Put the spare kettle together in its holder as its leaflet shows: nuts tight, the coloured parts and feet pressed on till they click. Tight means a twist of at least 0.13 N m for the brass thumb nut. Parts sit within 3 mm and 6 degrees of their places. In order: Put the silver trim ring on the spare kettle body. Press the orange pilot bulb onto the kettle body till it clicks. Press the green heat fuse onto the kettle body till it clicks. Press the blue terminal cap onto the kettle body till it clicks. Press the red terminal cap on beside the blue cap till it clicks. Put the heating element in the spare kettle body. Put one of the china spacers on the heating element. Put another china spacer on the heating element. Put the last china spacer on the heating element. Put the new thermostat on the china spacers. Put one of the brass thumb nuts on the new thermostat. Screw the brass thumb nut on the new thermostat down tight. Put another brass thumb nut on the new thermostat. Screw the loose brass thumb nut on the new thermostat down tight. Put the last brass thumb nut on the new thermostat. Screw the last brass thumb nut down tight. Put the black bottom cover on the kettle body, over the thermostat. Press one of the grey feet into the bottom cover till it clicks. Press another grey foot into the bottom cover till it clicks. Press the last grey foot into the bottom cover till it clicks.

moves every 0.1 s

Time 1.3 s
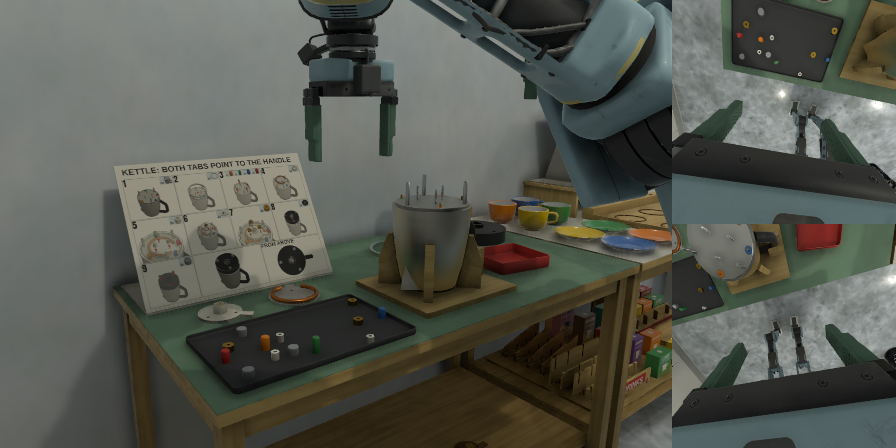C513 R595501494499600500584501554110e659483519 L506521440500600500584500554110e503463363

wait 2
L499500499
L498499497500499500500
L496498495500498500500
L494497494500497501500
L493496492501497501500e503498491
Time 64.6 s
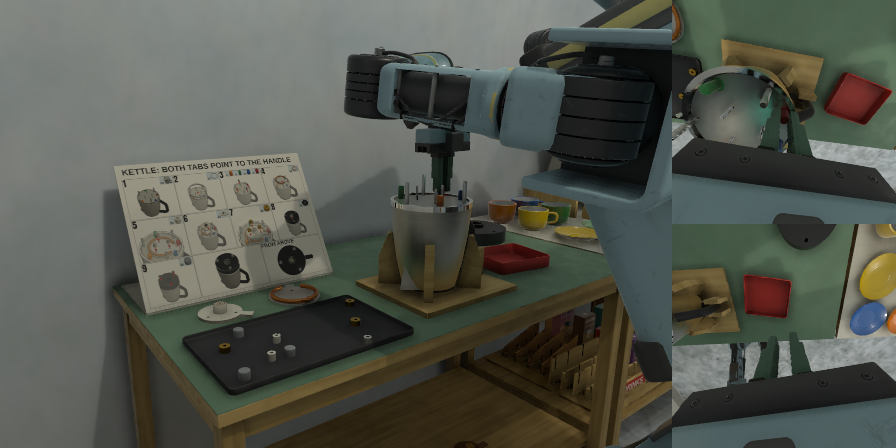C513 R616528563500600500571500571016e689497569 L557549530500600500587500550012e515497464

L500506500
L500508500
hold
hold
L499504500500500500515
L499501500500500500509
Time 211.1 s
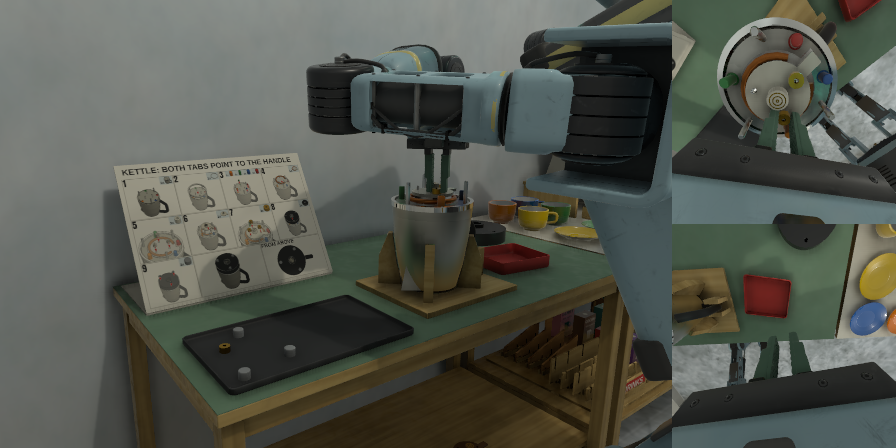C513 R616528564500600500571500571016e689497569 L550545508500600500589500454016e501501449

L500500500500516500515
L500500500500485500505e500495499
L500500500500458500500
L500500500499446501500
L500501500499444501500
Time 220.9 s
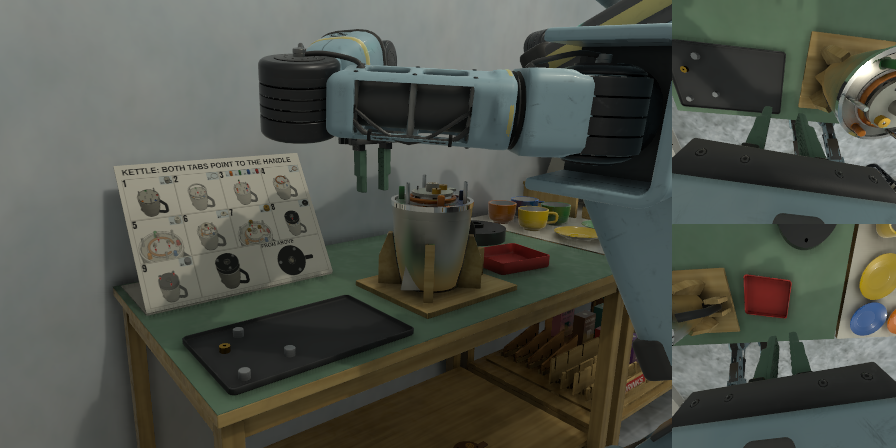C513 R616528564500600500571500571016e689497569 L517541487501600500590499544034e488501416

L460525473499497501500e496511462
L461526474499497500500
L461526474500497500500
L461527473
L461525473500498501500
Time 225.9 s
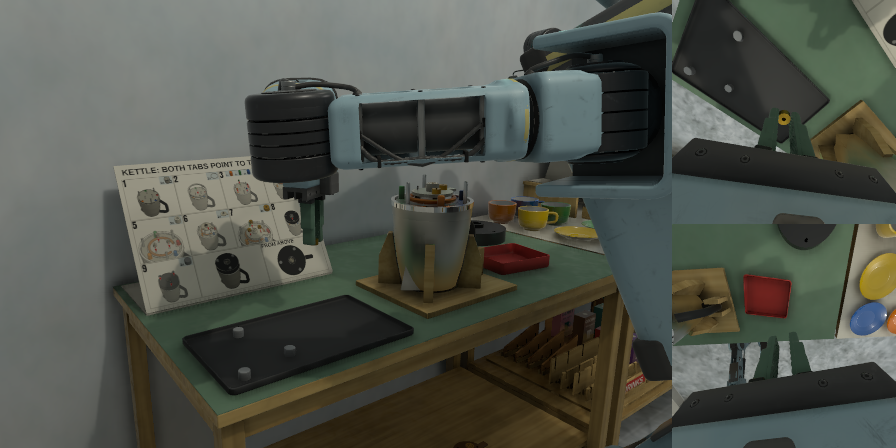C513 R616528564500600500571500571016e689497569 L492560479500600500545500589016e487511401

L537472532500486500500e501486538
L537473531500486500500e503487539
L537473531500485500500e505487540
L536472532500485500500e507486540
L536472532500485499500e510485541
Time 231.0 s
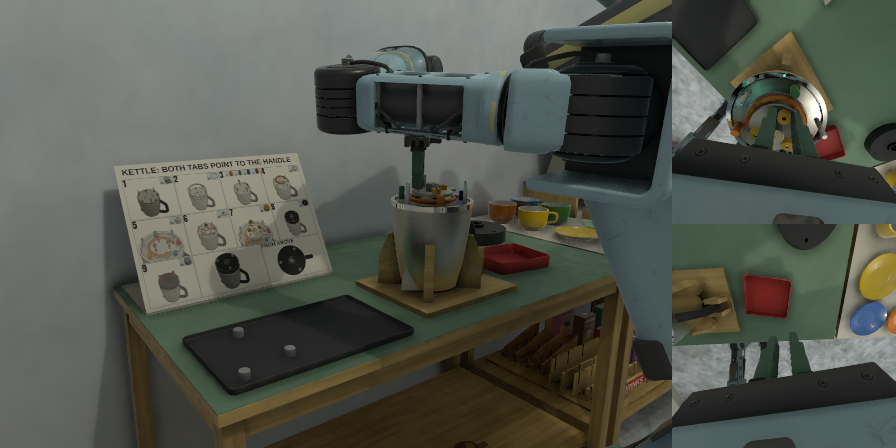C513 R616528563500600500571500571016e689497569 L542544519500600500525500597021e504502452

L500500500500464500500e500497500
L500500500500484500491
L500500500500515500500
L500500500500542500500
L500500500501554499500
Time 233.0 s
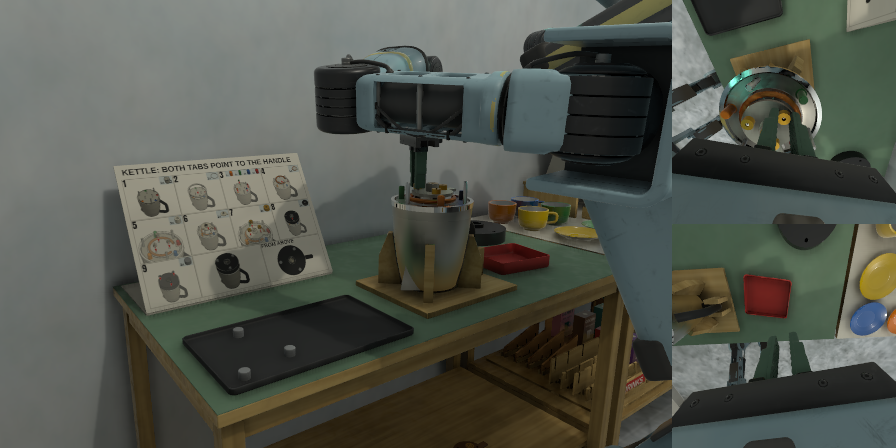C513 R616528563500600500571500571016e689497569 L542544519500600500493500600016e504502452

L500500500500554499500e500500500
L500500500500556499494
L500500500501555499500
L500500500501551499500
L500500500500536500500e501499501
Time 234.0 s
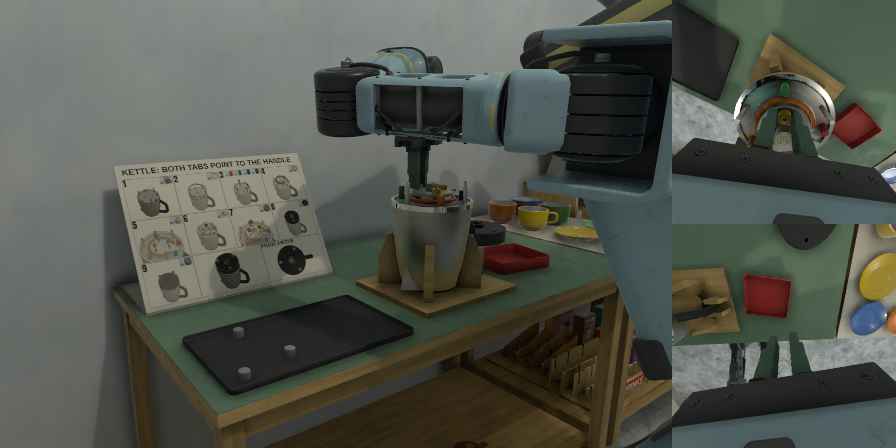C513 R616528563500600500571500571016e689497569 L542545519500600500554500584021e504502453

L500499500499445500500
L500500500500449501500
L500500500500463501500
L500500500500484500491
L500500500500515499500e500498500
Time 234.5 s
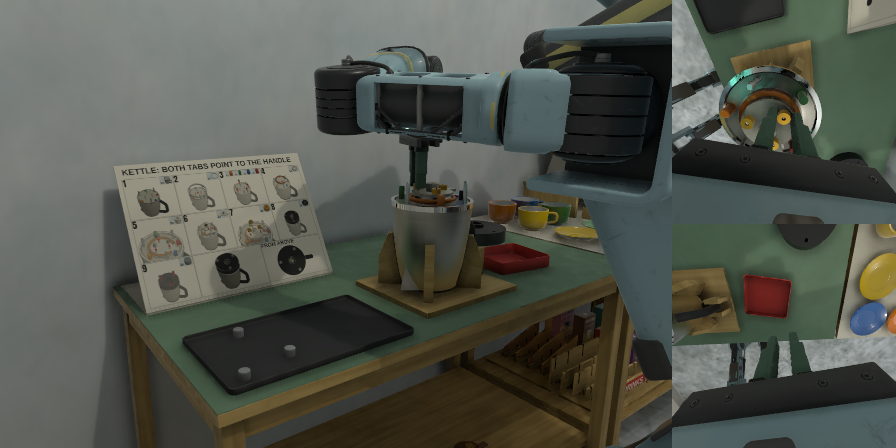C513 R616528564500600500571500571016e689497569 L542544519500600500483500599020e504502453

L500500500500542499500
L500500500501554500500
L500500500501556500500e500501500
L500500500500555499493
L500500500500551499504
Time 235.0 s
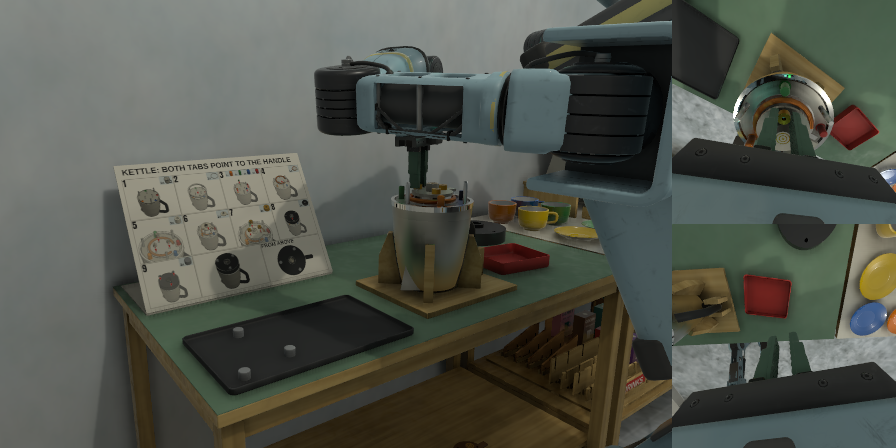C513 R616528564500600500571500571016e689497569 L542544519500600499568500573017e504502453

L500500500500536500500
L500500500500516500514
L500500500500485500504e500497500
L500501500500458500500
L500500500500447501500
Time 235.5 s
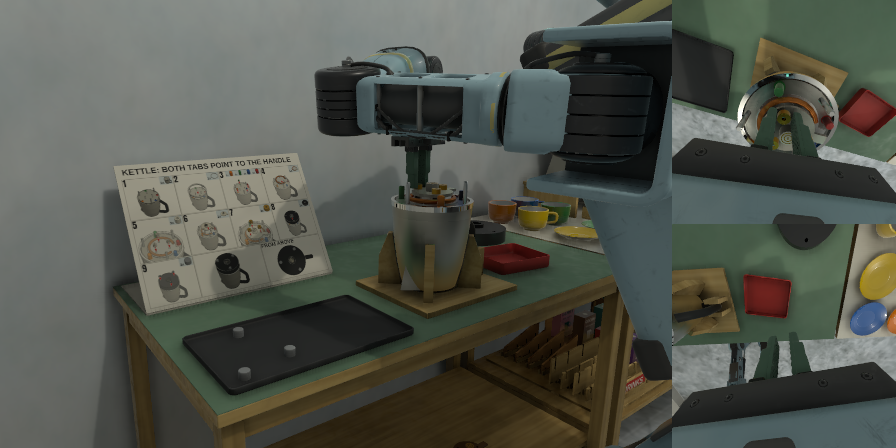C513 R616528563500600500571500571016e689497569 L542544519500600499570500571021e504502453

L500500500500444501500e499496498
L500500500500445500500
L500500500500449500500
L500500500499464500500
L500500500499484500491
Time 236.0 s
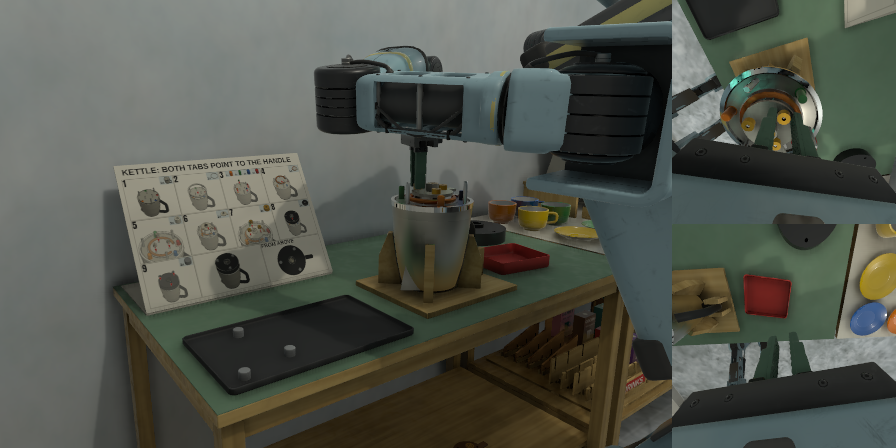C513 R616528563500600500571500571016e689497569 L542544519500600500486500599021e504501453

L500500500500515500500
L500500500501542500500e500499500
L500500500501554499500
L500500500500556499494
L500500500500554500500
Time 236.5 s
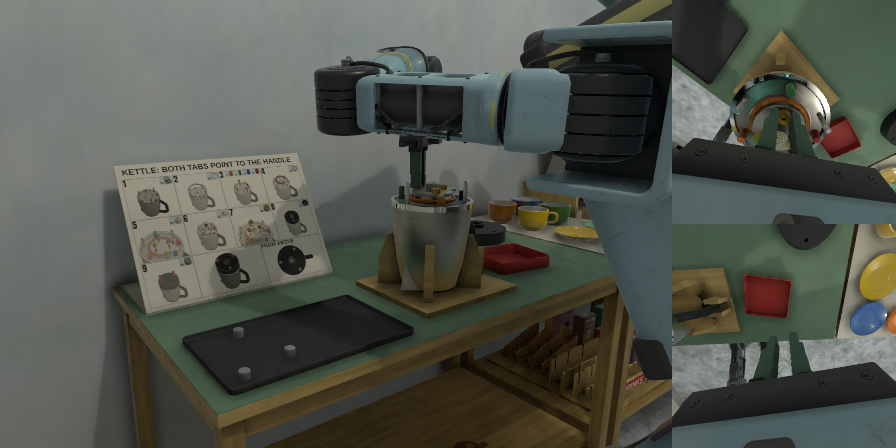C513 R616528564500600500571500571016e689497569 L542544519500600499552500586016e504502453

L500500500501551500500e500500500
L500500500501537499500
L500500500500516499515
L500500500500485500505
L500500500500458501500
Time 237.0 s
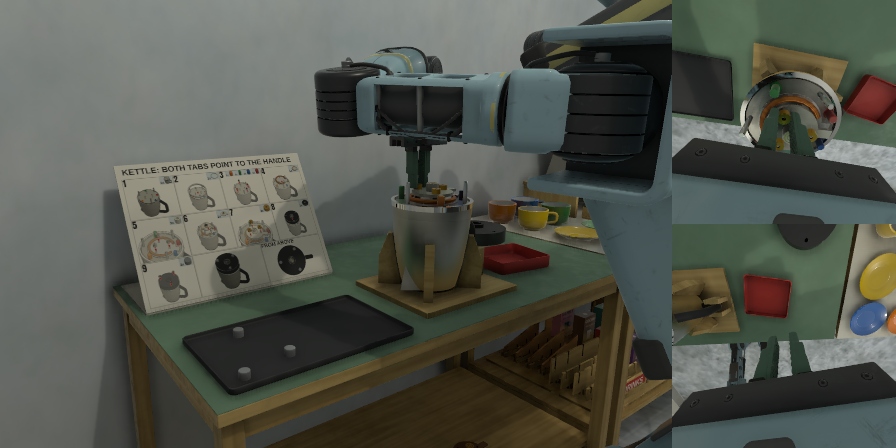C513 R616528564500600500571500571016e689497569 L542544519500600500583500556016e504502453

L500500500499446501500e499497498
L500500500499444500500
L500500500500445500500
L500500500500449501500
L500500500499464501500e501496501
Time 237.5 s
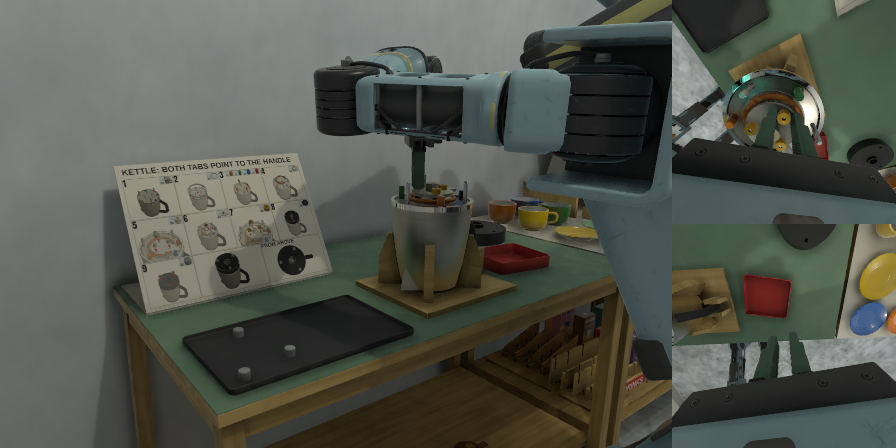C513 R616528564500600500571500571016e689497569 L542544519500600500497500600021e504502452

L500500500499480500500
L500500500500492500500
hold
L500500500500500500500
hold
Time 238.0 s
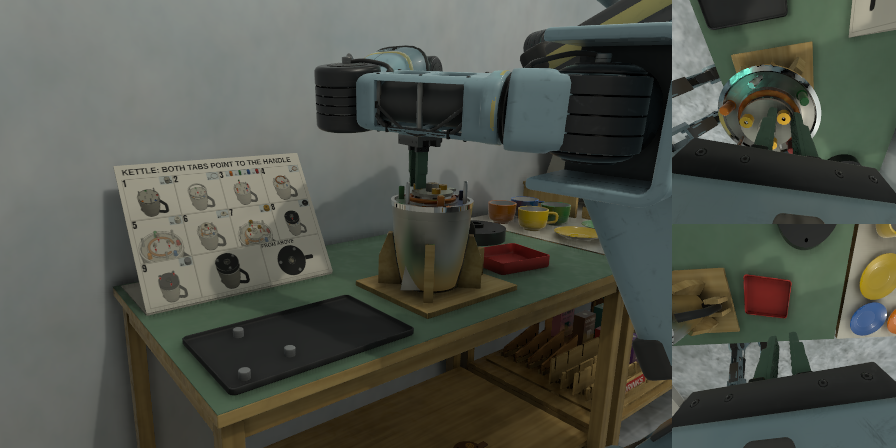C513 R616528563500600500571500571016e689497569 L542544519500600499479501598021e504501452

L500500500500504500491
L500500500500523500500
L500500500500544499500
L500501500501554499500e500501500
L500501500501556499500
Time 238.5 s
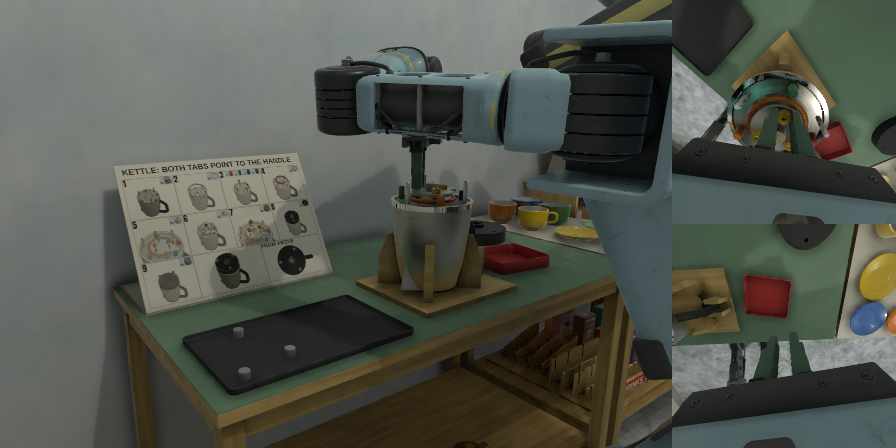C513 R616528564500600500571500571016e689497569 L542545519500600500543500590017e504502453

L500500500501555500500
L500500500500551500500
L500500500500536500494
L500500499500516500515
L500500500500485500505e499496499
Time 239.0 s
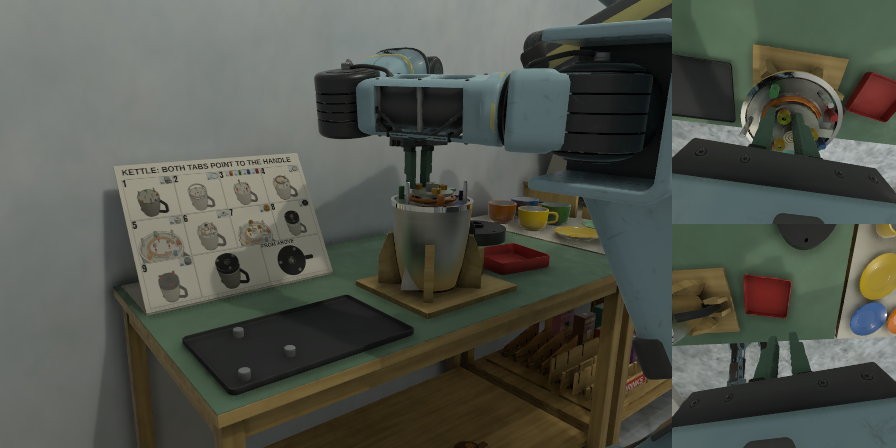C513 R616528564500600500571500571016e689496569 L542545519500600499587501550031e504503453

L500500500500458500500
L500499500500446500500
L500499500500444501500
L500500500499445501500e500497499
L500500500499449500500
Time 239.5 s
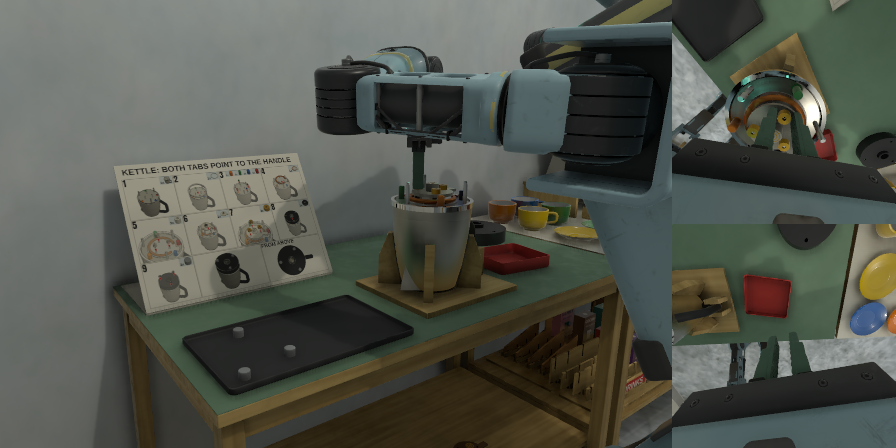C513 R616528564500600500571500571016e689497569 L542544519500600499506501600021e504502453

L500500500500464500500
L500501500500485500491
L500500500500515500500
L500500500500542500500e500499500
L500500500501554499500
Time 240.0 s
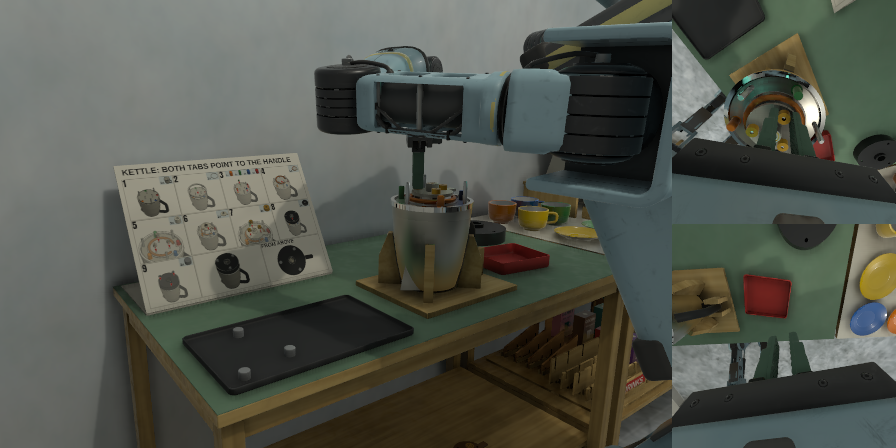C513 R616528564500600500571500571016e689497569 L542544519500600499523501597017e504502453

L500500500501556499493
L500500500500555499504
L500500500500551500500e501499501
L500500500500536500500
L500500500500516500515
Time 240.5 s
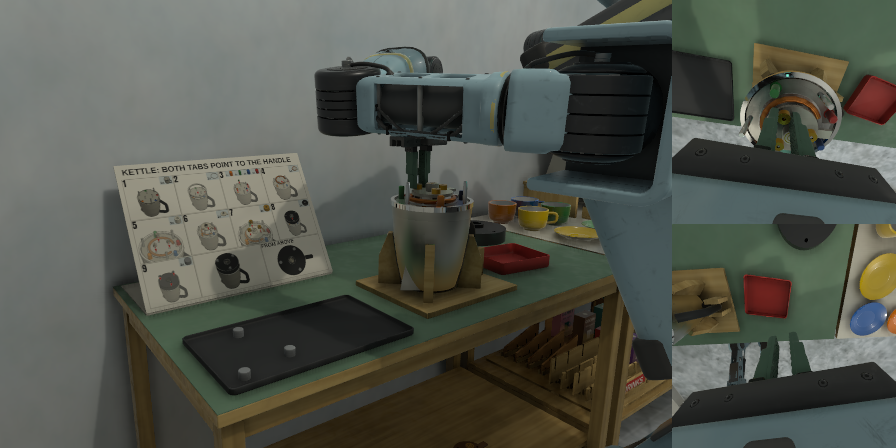C513 R616528564500600500571500571016e689497569 L542545519500600499588501548024e504502453

L500500500500485500504
L500500500500458500500
L500500500500446500500e500497500
L500500500500444501500
L500499500500445501500
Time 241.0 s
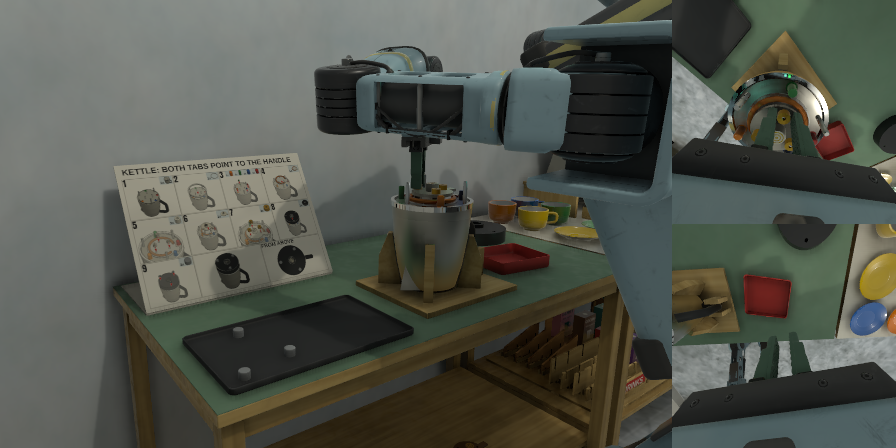C513 R616528563500600500571500571016e689496569 L542544519500600500525500597021e504502453

L500500500499449500500
L500500500499464500500
L500500500500484500491
L500500500501515500500e499498499
L500500500501542500500
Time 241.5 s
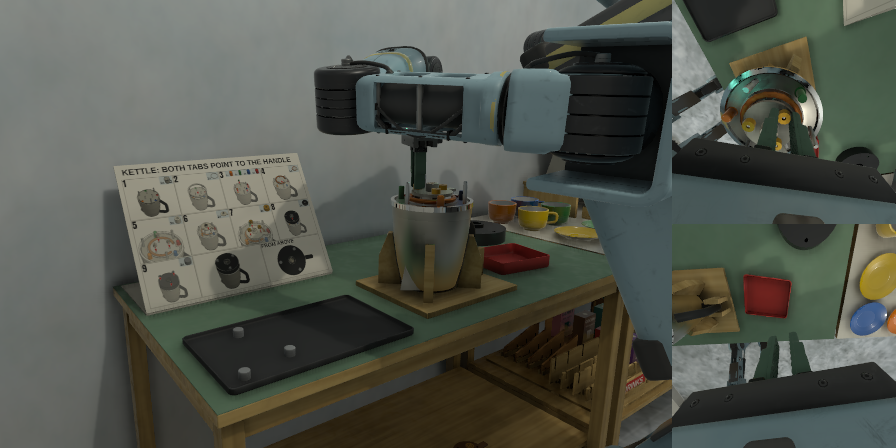C513 R616528563500600500571500571016e689497569 L542544519500600500502500600016e504502452

L500500500500554500500
L500500500500556499500e501500501
L500500500500555499495
L500500500501551499500
L500500500501536500500
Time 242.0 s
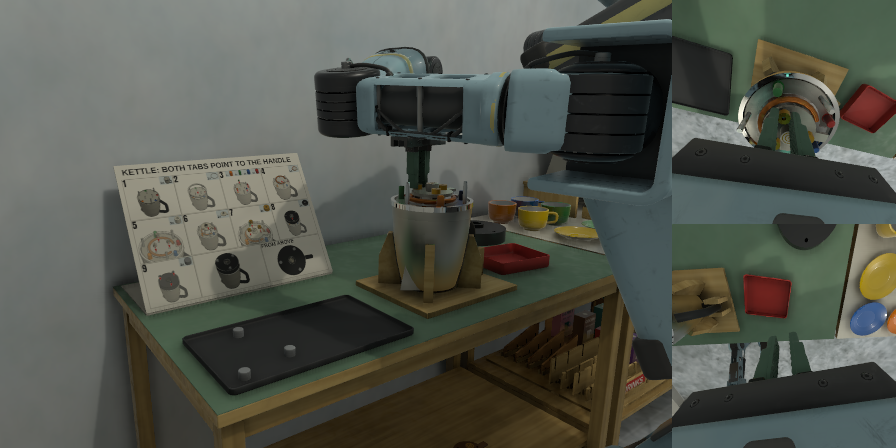C513 R616528564500600500571500571016e689497569 L542544519500600500584500554016e504503453

L500500500500516500515
L500500500500485500505
L500500500500458500500e499496499
L500500500499446501500
L500500500499445501500
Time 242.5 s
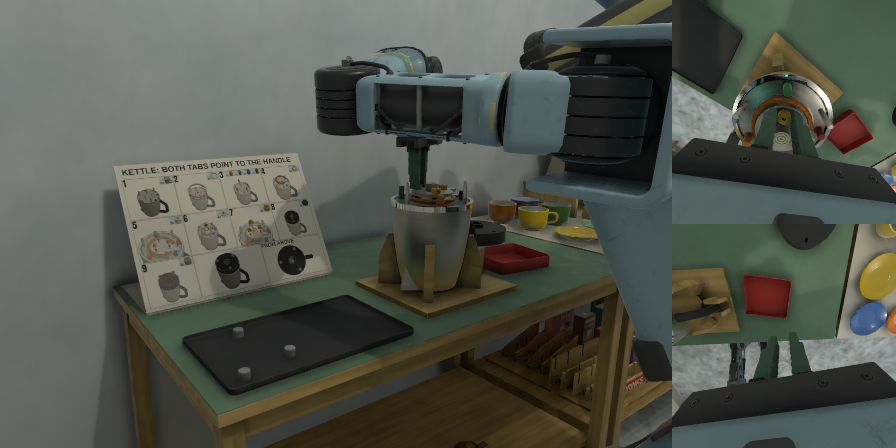C513 R616528563500600500571500571016e689497569 L542544519500600499545501589021e504502453

L500500500500445500500
L500501500500449500500e499497498
L500500500500464501500
L500499500500484501491
L500500500500515500500
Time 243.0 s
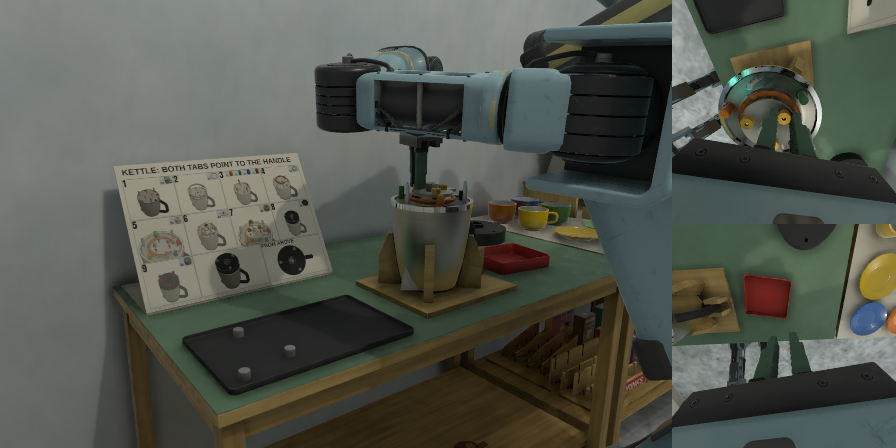C513 R616528564500600500571500571016e689497569 L542545519500600500483500599017e504501452

L500500500500541499500
L500500500500554499500
L500500500500556499493e500501500
L500500500501555499504
L500500500501551499500
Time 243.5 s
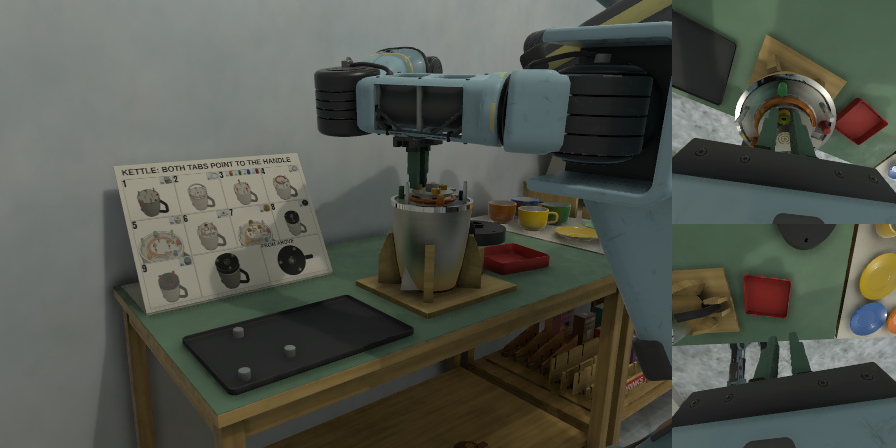C513 R616528564500600500571500571016e689497569 L542545519500600500574500567017e504502453

L500500500500536500500
L500500500500516500515
L500500500500485500504e499497498
L500500500500459500500
L500500500500447501500
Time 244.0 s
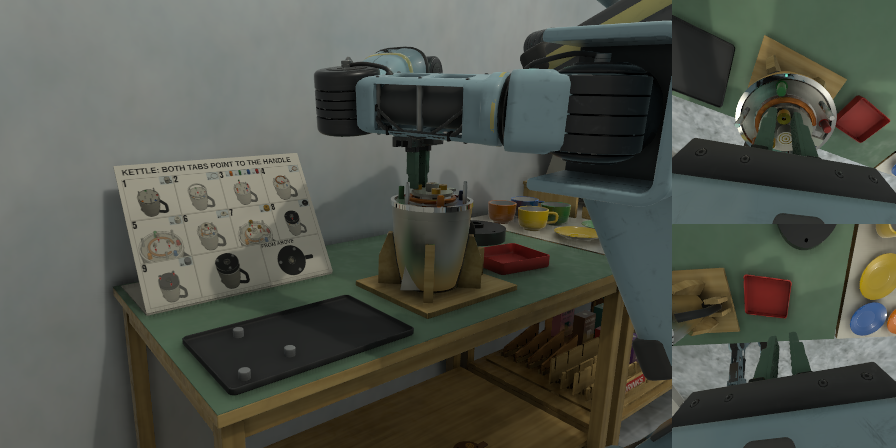C513 R616528563500600500571500571016e689497569 L542545519500600500563500578021e504502453

L500500500499444501500e500498500
L500500500499445500500
L500500500500448500500
L500500500500463500500
L500500500500484500491
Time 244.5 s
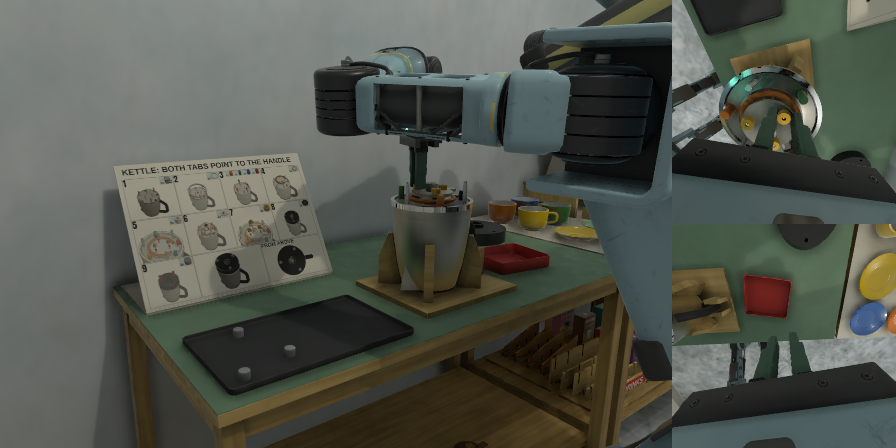C513 R616528563500600500571500571016e689497569 L542544519500600500484500599021e504502452

L500500500500515500500e501497501
L500500500500542500500
L500500500500554500500
L500500500501556499500
L500500500501555499495e499500499
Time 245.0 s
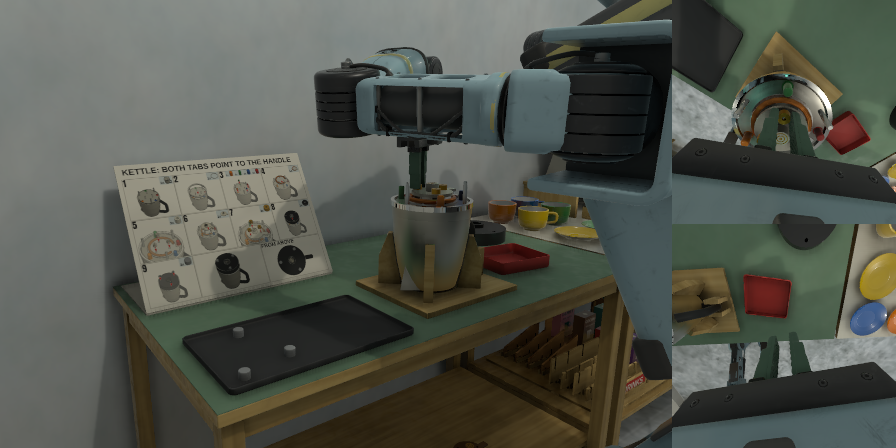C513 R616528564500600500571500571016e689497569 L542545519500600500560500580016e504503453

L500500500500551499500
L500500500500536500500
L500500500500516500515
L500500500500485500505
L500500500500458500500
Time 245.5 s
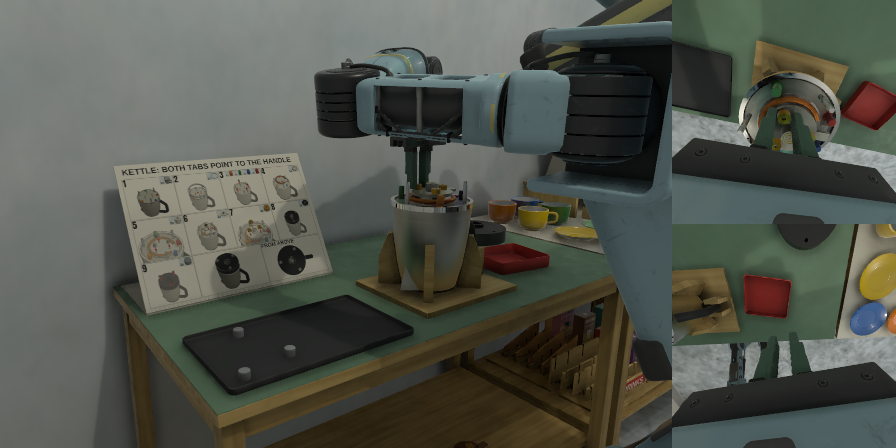C513 R616528564500600500571500571016e689497569 L542545519500600499577500564021e504503453

L500500500500446501500e499496498
L500500500500445501500
L500500500499445501500
L500501500499449500500
L500500500500464500500e500497500
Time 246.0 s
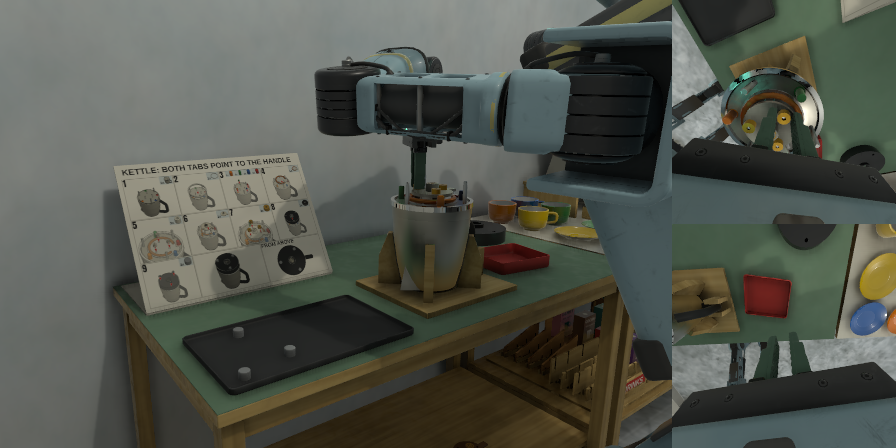C513 R616528564500600500571500571016e689497569 L542545519500600499491501600021e504502453

L500500500500480500500
L500500500500492500500
L500500500500498500500
hold
hold
L500500500500523500491
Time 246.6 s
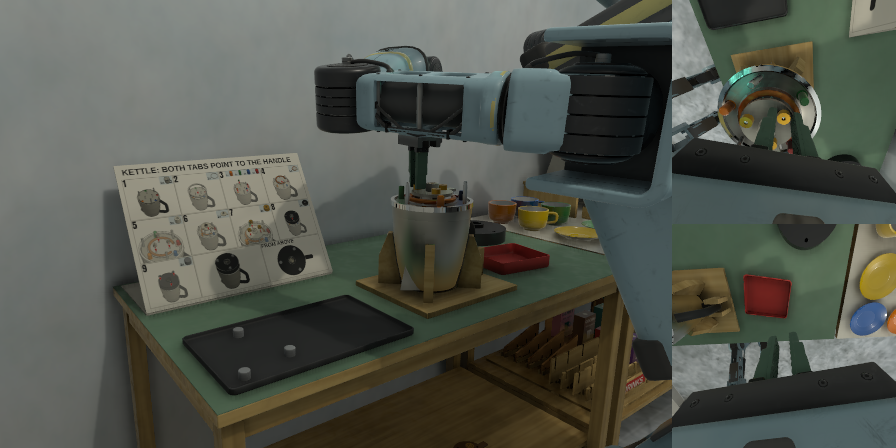C513 R616528564500600500571500571016e689497569 L542545519500600499479501598021e504501452

L500500500501547499500
L501501500501555499500
L500501500500555500500e500500500
L500501500500555500500
L500501499500551500493
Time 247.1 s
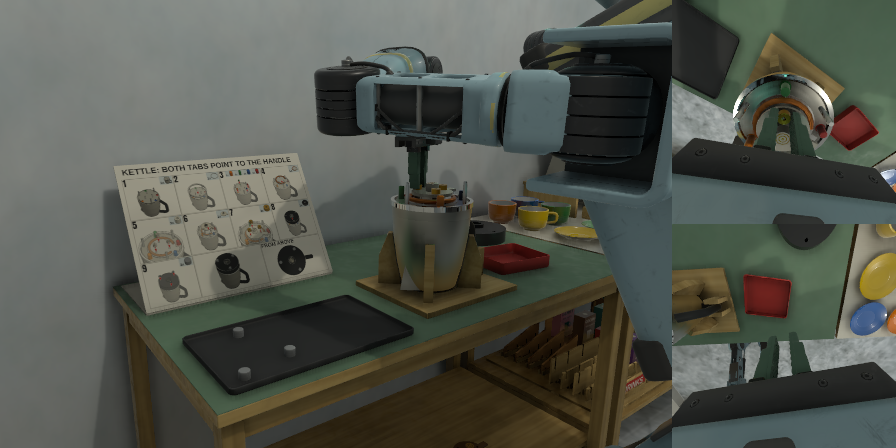C513 R616528564500600500571500571016e689497569 L542545519500600500568500574017e504502453

L500501499500537499504
L500501500500516499515
L500501500500485500504e499497498
L500499500500458501500
L500499500499446501500
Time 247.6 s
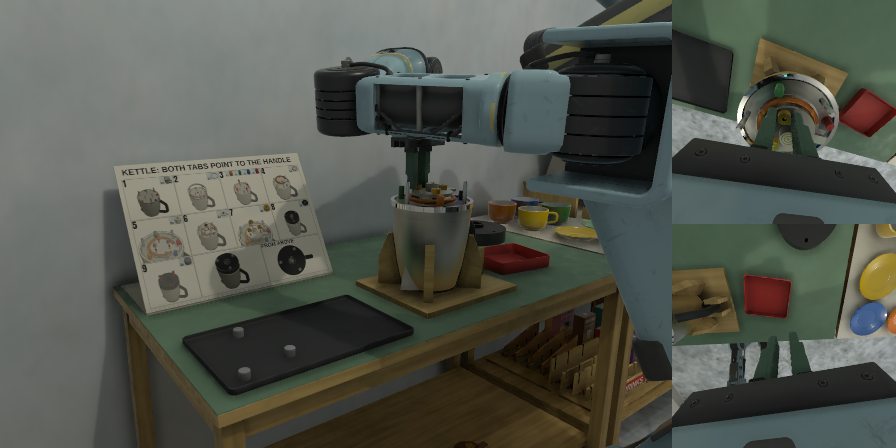C513 R616528563500600500571500571016e689497569 L542545519500600500570500571021e504502453

L500500500499445500500
L500500500500445500500e500497500
L500500500500449501500
L500500500500464501500
L500501500500484500491
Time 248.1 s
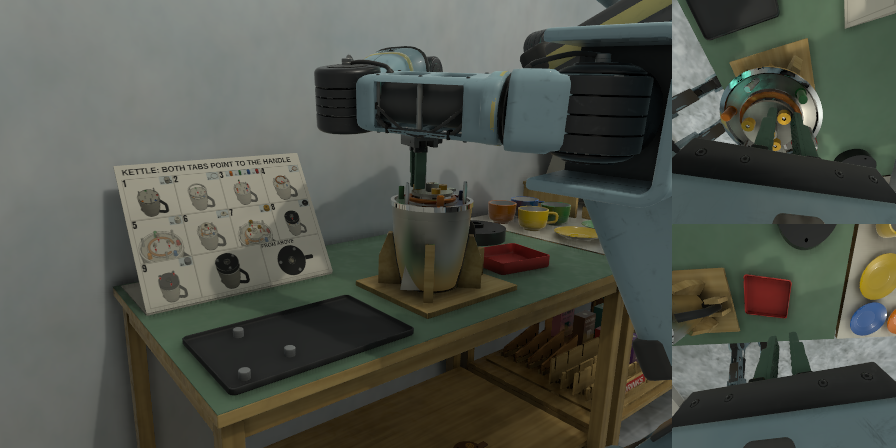C513 R616528563500600500571500571016e689497569 L542545519500600500486500599021e504502453

L500500500500515500500
L500500500500542499500
L500500500500554499500e500500500
L500500500501555499500
L500500500501555499495
